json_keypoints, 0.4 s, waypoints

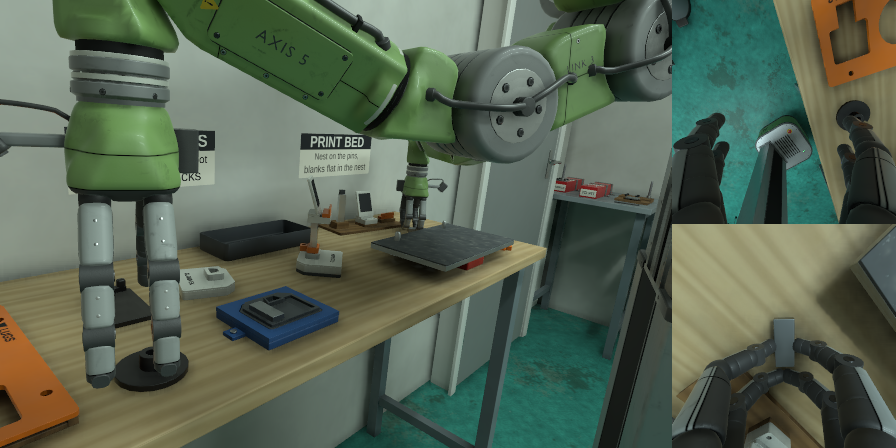R 436 -525 16, 0 0 -100, -53 85 0, 15, tips 18 -15 146, 18 17 146, -18 4 141, -18 -6 142. L 327 491 165, 0 1 -100, 82 -58 0, 126, tips 18 74 147, 18 -74 147, -18 -74 147, -18 74 147. Base. Camera 53 697 318, 44 -86 -24, -88 -47 7
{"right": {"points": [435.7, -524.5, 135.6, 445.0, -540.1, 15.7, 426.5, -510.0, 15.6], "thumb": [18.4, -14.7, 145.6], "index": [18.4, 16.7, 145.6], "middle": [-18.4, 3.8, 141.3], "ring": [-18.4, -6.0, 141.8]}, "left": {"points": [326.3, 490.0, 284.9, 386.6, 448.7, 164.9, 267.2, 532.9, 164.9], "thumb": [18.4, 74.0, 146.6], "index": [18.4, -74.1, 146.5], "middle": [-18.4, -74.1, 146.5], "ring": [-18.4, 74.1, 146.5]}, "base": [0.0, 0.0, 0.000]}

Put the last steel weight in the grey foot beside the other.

{"right": {"points": [437.7, -505.7, 188.7, 444.0, -514.7, 68.8, 431.7, -497.8, 68.7], "thumb": [18.4, 11.9, 131.8], "index": [18.4, -21.3, 123.7], "middle": [-18.4, -20.7, 125.6], "ring": [-18.4, 19.5, 126.1]}, "left": {"points": [326.3, 490.0, 284.9, 386.5, 448.7, 164.9, 267.1, 532.9, 164.9]}, "base": [0.1, 0.1, 0.000]}
